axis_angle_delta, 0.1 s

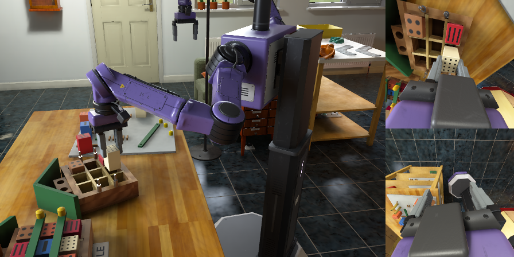R 529 -244 278, 0 0 -100, -62 -79 0, 94. L 247 606 117, 0 0 -100, -46 -89 0, 36. Base. Camera -406 1239 596, 47 -78 -42, -86 -52 0

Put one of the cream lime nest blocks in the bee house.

right position: 0.0 0.0 0.0
left position: 0.0 -0.1 -2.1; rotation: -0.01 -0.30 0.95 0.3; gripper: 3.1
base: 0.0 0.0 0.0
